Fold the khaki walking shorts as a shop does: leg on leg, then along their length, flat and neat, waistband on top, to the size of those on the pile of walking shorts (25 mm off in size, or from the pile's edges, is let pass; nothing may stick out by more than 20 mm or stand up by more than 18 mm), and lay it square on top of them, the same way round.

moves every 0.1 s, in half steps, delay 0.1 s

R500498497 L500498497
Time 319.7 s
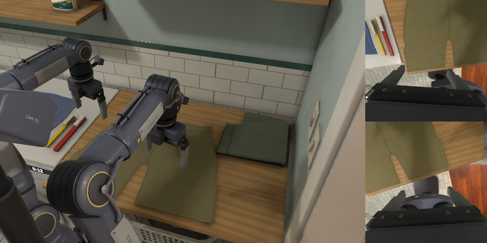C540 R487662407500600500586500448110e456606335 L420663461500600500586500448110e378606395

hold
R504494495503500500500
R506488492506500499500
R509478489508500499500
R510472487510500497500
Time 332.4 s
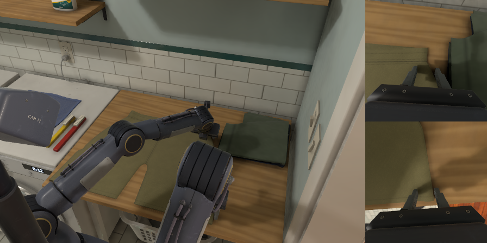C540 R520728402500600500595500470043e509611350 L525727501516585551596500470046e455660425

R498504499 L497506498
hold
R498502499499500502500
hold
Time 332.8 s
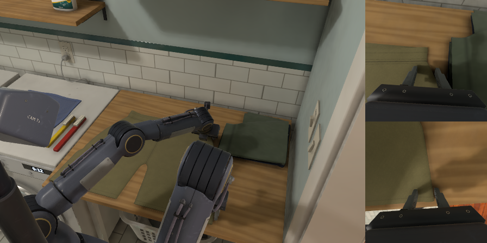C540 R520729402500600500595500470043e510612351 L525728501516584551595500470046e455660425

R498502499500500500500
hold
hold
R498502499498500499495 L498504499498500499494
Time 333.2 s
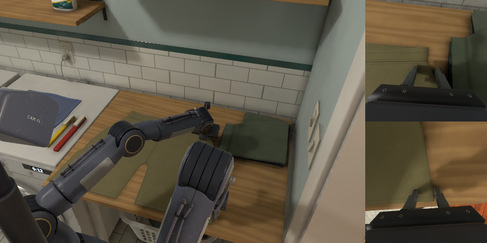C540 R520729402499600500595501470043e510612351 L525728501516584551595500470046e455660425

hold
hold
hold
R500502497500500500495 L497504498498500499494
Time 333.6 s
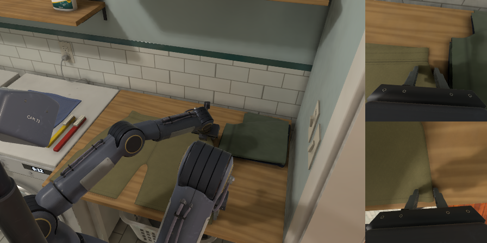C540 R520729402499600500595500470038e510612351 L525728501516584551596500470040e455660425

R498502499 L496504499
R496502499501500498495 L496504499498500499495
R493502499 L493504499
R492502501498500499494 L493504499500500500495
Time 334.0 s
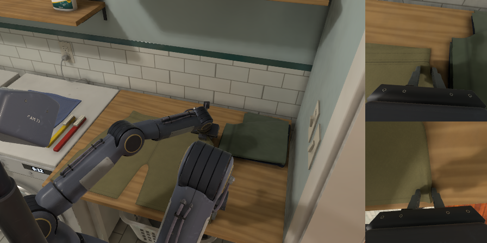C540 R520729402500600500595501470029e510612351 L525728501516585551595500470029e455660425

R492502501 L490504500
R493502499500500500496 L492504501499500502495
R493502499 L490504500
R493502499500500500495 L492504501498500499495
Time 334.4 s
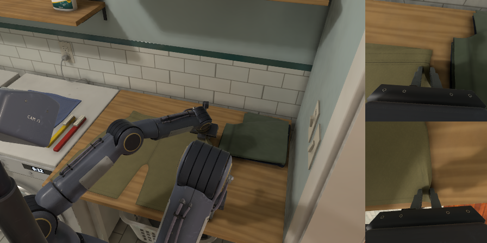C540 R519729403500600500595500470019e509612351 L524728502516585551595500470019e454659425

R490502500 L490504500
R490502500498500499495 L490504500500500500495
R490502500 L489504501
R492502501500500500497 L492504501499500502497
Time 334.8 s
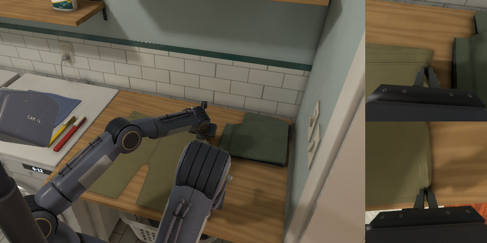C540 R518729403500600500595500470009e509612351 L523728502516584551595500470010e453657426

R492502501 L490504503
R493502499 L492504501
R491502498 L489504501
R490502500 L489504501
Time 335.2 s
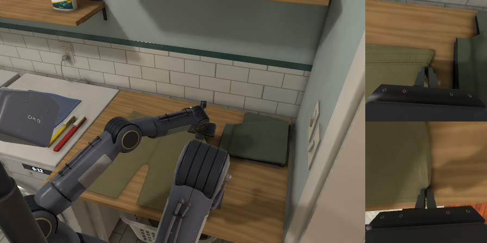C540 R517729403500600500595500470004e508612352 L522728502516585551595500470009e452657426

hold
hold
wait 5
R496490499 L496494499
R496476499498500499500 L493484499500500497500
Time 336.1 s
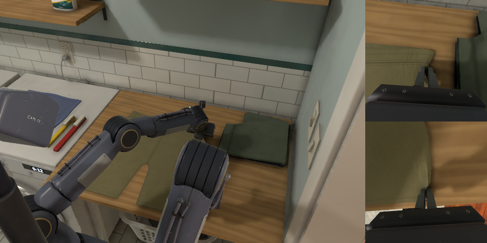C540 R516729404500600500595500470004e508612352 L521728503516585551595500470009e452656426

R493466499 L493476499
R493462499500498497500 L493474499500500497500
R493460499 L493474499
R492458501500500497500 L492474501500500497500
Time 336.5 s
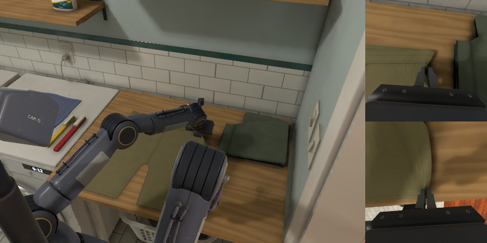C540 R515724404500600500595499470003e507610348 L520725503517585550595499470008e450653426

R489456501 L490472503
R488454503498500496500 L488470503500500497500
R485450503 L486470502500500497500
R482450503497500498500 L486470502498500496500
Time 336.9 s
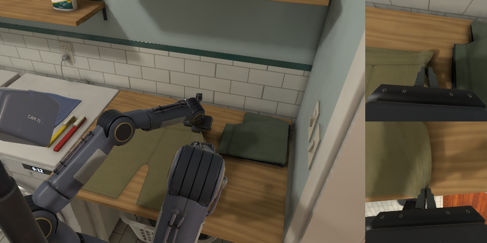C540 R513714404503600499595497470003e505607343 L518719504518585550595497470008e448649426

R482448503498500496500 L485468503e480486509
R479448504 L485468503498500496500
R478446505500500497500 L485468503
R475446506500500497500 L485466503500500497500
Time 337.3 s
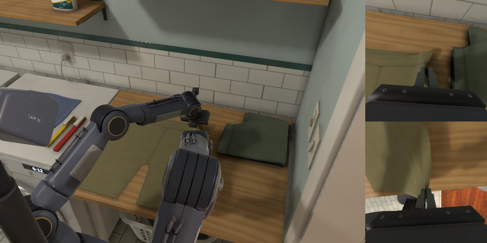C540 R510704406505600498595495470003e503605339 L515713504520585549595494470008e443645427

R472448506498500496500 L483466505500500497500
R471450508498500496500 L481468505498500496500
R470450509 L479470504498500496500
R468452508498500496500 L479472504
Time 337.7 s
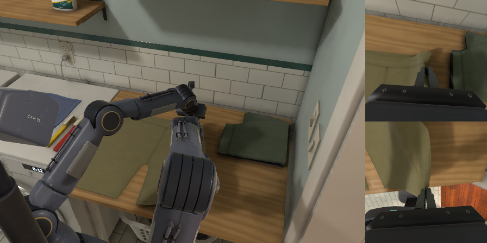C540 R504693407508600498595492470003e500604336 L512706505523585548595492470008e439641428

R467456507 L479472504500500497500
R465458508 L479472504
R467460509500500497500 L479474504500500497500
R468464508498500496500 L481476505500500497500
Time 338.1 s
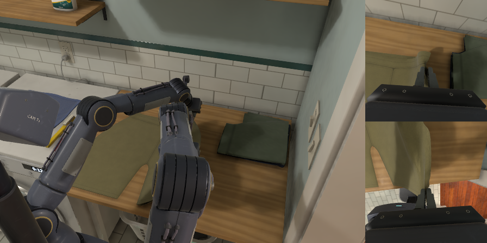C540 R499685409509600497595490470003e498604336 L509701506524584548595490470008e435637428

R468468508 L481480505500500497500
R468470508498500499500 L479482504500498497500
R469474506500500497500 L480484502500498497500
R472478506 L483484502500500497500
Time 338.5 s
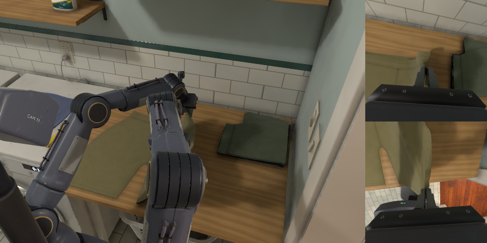C540 R492677411511599496595488470003e495603337 L504697508526584548595488470008e431635428

R476480504 L485486503
R479482504498500499500 L488490503498500499500
R487490500
R494496501
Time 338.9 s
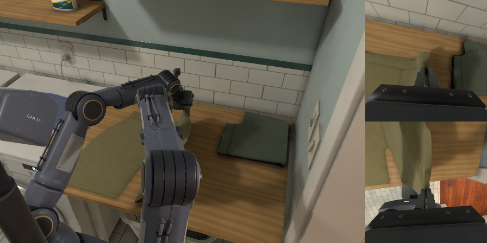C540 R487673413513599496594487470003e493603339 L501694509527584547595486470008e428633428

hold
hold
hold
hold
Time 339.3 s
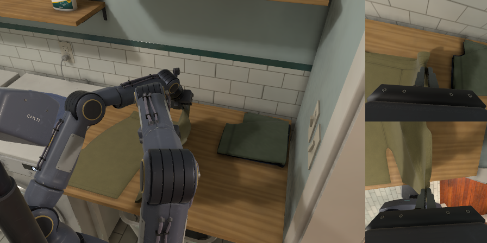C540 R486673413513599496594486470003e493604339 L501694509527584547595486471008e428633428

R501498496 L498496496
hold
hold
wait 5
B500501500
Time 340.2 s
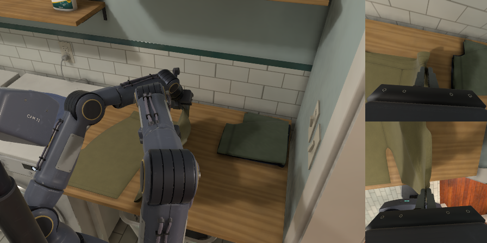C540 R486673413513599496594486470003e493604339 L501694509527584547595486471008e428633428

B498507497
B495520491
L496496499501500498500 B492535485
B489547480
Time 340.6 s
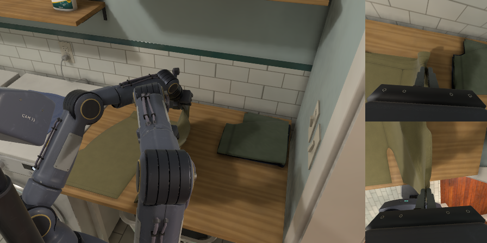C540 R483673413513599495594487469003e490604339 L500694509527584547594486469008e426633429

B487556476
B486560474
B486563473
B487558474
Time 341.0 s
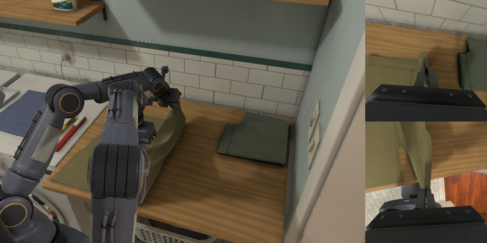C540 R468673417513599495592486463003e469604343 L490694511531584545592486464008e411632436

B488551478
B490542482
L501498496 B493529487
B497514493
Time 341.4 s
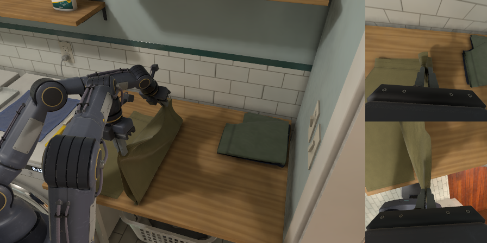C540 R452673422512599494589486457003e449604348 L480694514534584543589486458008e397632445

hold
hold
hold
hold
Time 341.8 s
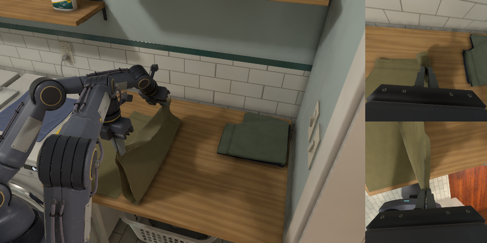C540 R451673422512599494589486456003e446604348 L480694514534584543589486457008e395632446

hold
hold
hold
hold
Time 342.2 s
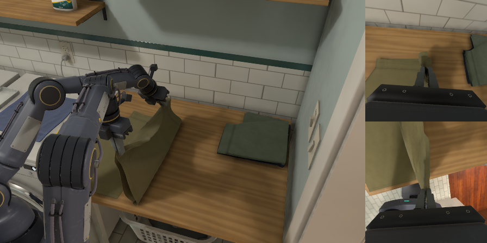C540 R450673422512599494589486456003e446604348 L479694515534584543589486457008e395632446

hold
hold
hold
hold
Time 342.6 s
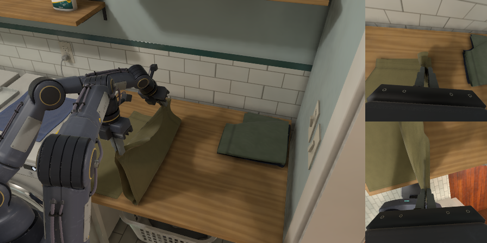C540 R450673422512599494589486456003e446604348 L479694515534584543589486457008e395632446

hold
hold
hold
hold
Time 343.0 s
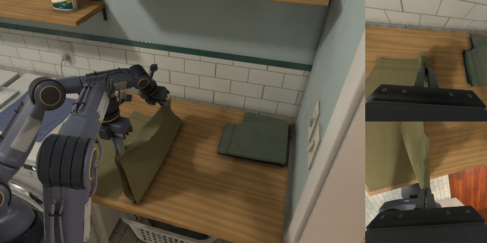C540 R450673422512599494589486456003e446604348 L479694515534584543589486457008e395632446

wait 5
B499503499
B496513495
B492527489
B488540483
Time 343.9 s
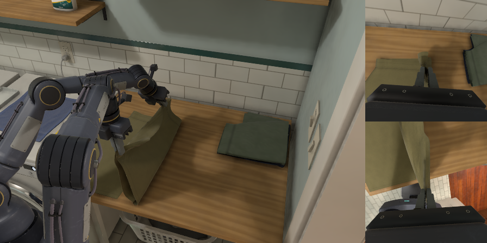C540 R450673422512599494589486456003e444604349 L479694515534584543589486456008e393632447

B485550478
B483557476
B481561474
B482559475
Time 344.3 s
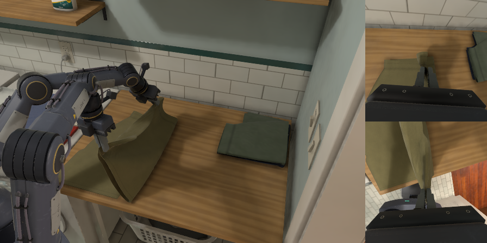C540 R435673427512599493586486451003e425604353 L469694517537584540586486451008e380632454

B483556476
B486546480
B490534486
B494520491
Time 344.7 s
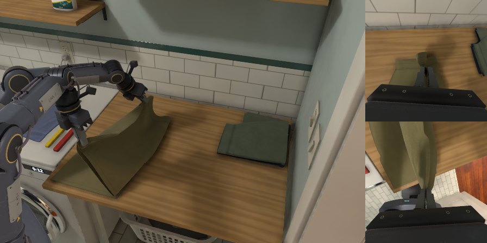C540 R419673432512599492583486446003e404604360 L459694520539584538583486446008e366632463

hold
hold
hold
hold
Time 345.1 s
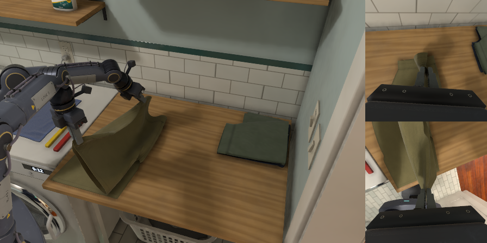C540 R414673434511599492582486444003e399604361 L456694521540584537582486444008e363632466

hold
hold
hold
hold
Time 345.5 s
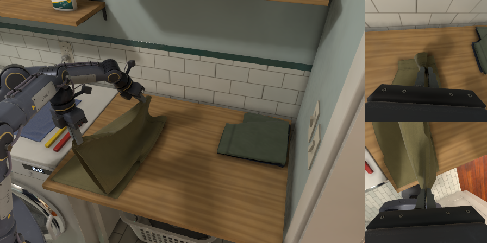C540 R414673434511599492582486444003e399604362 L456694521540584537582486444008e363632466

hold
hold
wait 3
R492502501498498499500 L493500499498498499500
R485508503500496497500 L489502501497496498500
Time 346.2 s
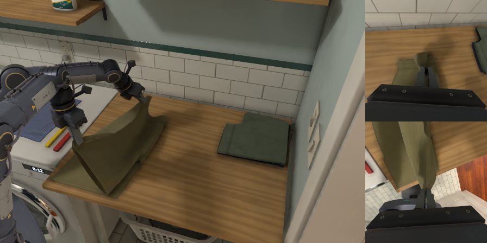C540 R414673434511599492582486444003e399604362 L456694521540584537582486444008e363632466

R478512505500494497500 L485506503495496496500
R478514505500494497500 L485508503494496495500
R477516507497496498500 L485508503494496495500
R474520507497496498500 L483510505494496495500
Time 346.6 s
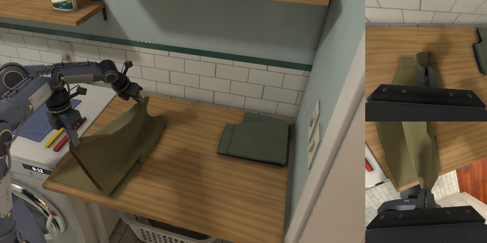C540 R410676436514599492584484447003e398604363 L453696522541584535583481447008e360631467

R472522506498494496500 L483512505493494492500
R472524506498494496500 L482514503493494492500
R471526508498494496500 L482514503493494492500
R471528508498494496500 L482514506492494494500
